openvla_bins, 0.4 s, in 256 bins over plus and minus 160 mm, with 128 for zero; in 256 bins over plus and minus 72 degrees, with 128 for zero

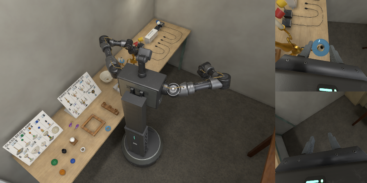R 689 -142 1845, 53 13 84, 60 64 -48, 46. L 51 -405 2048, 49 3 87, 71 57 -42, 56. Base. Camera 1752, -4 -59 -80

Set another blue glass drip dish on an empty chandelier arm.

128 128 128 128 128 128 107 132 128 128 128 123 122 119 128 128 128
